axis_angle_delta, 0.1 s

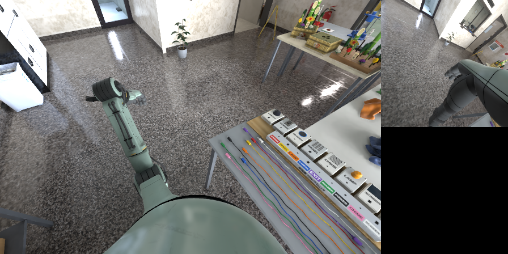R 626 347 253, 0 0 -100, 100 0 0, 115, tips 19 -13 148, 27 125 149, 5 126 150, -16 126 145. Base. Camera 106 9 816, 63 7 -77, 11 -99 0

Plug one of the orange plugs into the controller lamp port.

position: 0.0 -0.1 0.0; thumb: 0.0 0.0 0.0
base: 0.6 0.0 -5.5
